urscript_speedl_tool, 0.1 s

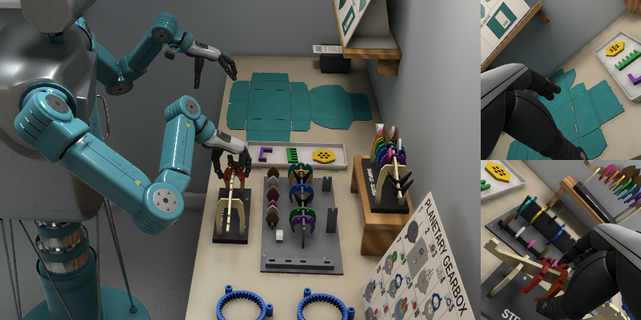R -19 905 1342, 10 100 -1, 99 -10 -5, 34, tips 15 13 124, 15 79 125, 6 44 63. L -80 826 1734, 20 98 2, -97 21 -11, 96, tips 15 12 123, 21 -106 124, 4 -106 125. Base. Camera 1013, 0 54 84, 100 0 0

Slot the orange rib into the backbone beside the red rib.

speedl(in_tool([0.000, 0.000, 0.000, 0.00, 0.00, 0.00]), a=5) # right
rq_move(207) # right
set_thumb([0.007, -0.031, 0.002]) # right
set_index([-0.002, 0.032, 0.001]) # right
set_middle([0.000, 0.000, 0.000]) # right
speedl(in_tool([0.000, 0.000, 0.000, 0.00, 0.00, 0.00]), a=5) # left
rq_move(0) # left
set_thumb([0.000, 0.000, 0.000]) # left
set_index([0.000, 0.000, 0.000]) # left
set_middle([0.000, 0.000, 0.000]) # left
set_base([0.000, 0.000, 0.00])
